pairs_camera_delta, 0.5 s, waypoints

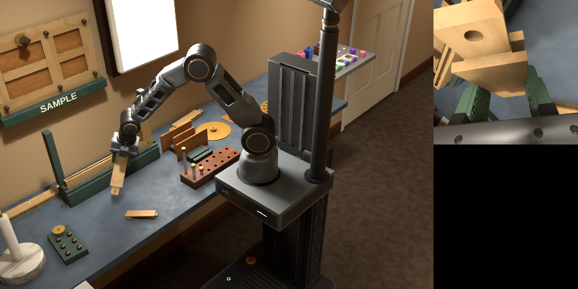R -352 52 1735, -29 69 66, 96 20 21, 45. Base. Camera 1964, -5 -83 -56

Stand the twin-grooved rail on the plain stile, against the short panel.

position x=+2 y=-58 z=-18 rotation rx=+29.0 ry=-17.7 rz=-9.7 grip=-10 | base forward=+0 left=+0 turn_left=+0.0
